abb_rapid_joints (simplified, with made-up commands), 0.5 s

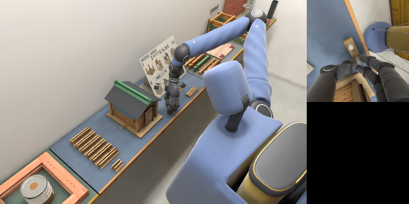R joints 124 52 -122 134 -61 23 11, 515 -197 41, -17 23 -96, -93 29 23, 0, tips 0 -13 176, 15 13 178, -15 3 175. Torso joints 506. Base. Camera -148 535 1066, 53 -47 -70, -65 -76 2
MoveAbsJ [123.9,51.7,-122.0,134.2,-60.7,23.1,10.5], v10, fine, tool0;
g_MoveTo 0.0;
Set_thumb [0.0,-12.7,176.2];
Set_index [15.2,13.1,178.4];
Set_middle [-15.2,3.1,174.8];
Set_torso [506.4];
Set_base [0.0,0.0,0.0];

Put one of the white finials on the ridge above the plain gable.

MoveAbsJ [126.0,52.0,-120.2,134.2,-62.2,26.3,11.2], v60, fine, tool0;
Set_thumb [0.0,-2.3,171.6];
Set_index [15.2,3.0,174.8];
Set_middle [-15.2,2.6,174.7];
